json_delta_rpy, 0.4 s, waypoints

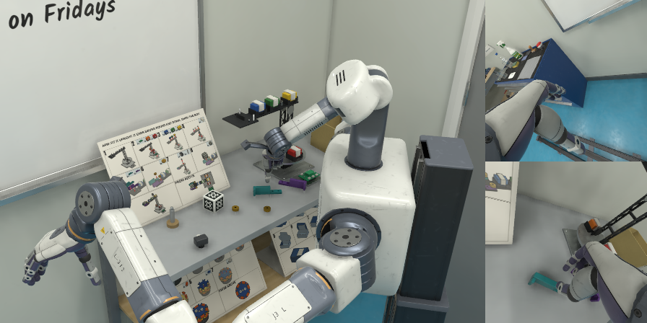R 333 -596 67, 4 -1 -100, 21 -98 2, 12, tips 15 28 124, 15 66 125, 7 44 74, -10 41 66, -21 39 60. L 599 309 332, 0 0 -100, -100 0 0, 96, tips 15 12 123, 21 -106 124, 4 -106 125, -13 -107 122, -28 -104 102. Base. Camera 121 1047 1039, 16 -86 -48, -98 -19 1

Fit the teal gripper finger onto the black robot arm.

{"right": {"position": {"x": 6.9, "y": 10.6, "z": -13.8}, "rotation": {"roll": 0.8, "pitch": 2.0, "yaw": 3.6}, "grip": 0.12, "thumb": {"thumb_x": -0.3, "thumb_y": -0.2, "thumb_z": 0.3}, "index": {"index_x": 0.3, "index_y": -0.7, "index_z": -0.5}, "middle": {"middle_x": -0.1, "middle_y": 0.2, "middle_z": -0.3}, "ring": {"ring_x": -0.1, "ring_y": 0.1, "ring_z": 0.0}, "little": {"little_x": 0.4, "little_y": 0.1, "little_z": -0.5}}, "left": {"position": {"x": -0.2, "y": 0.1, "z": 0.1}}}
